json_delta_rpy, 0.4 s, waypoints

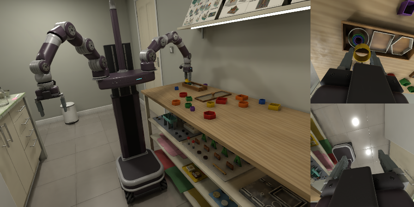R 425 -470 190, 0 0 -100, 0 -100 0, 94. L -112 644 84, 1 -1 -100, 100 4 1, 51. Base. Camera 1401 -271 478, -89 32 -33, 37 92 -10

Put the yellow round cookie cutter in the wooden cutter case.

{"right": {"position": {"x": 0.0, "y": 0.1, "z": 0.0}}, "left": {"position": {"x": -18.0, "y": 23.3, "z": -8.3}, "rotation": {"roll": 1.2, "pitch": 0.4, "yaw": 0.1}, "grip": 0.50}, "base": {"forward": -0.1, "left": 0.3, "turn_left": -0.1}}
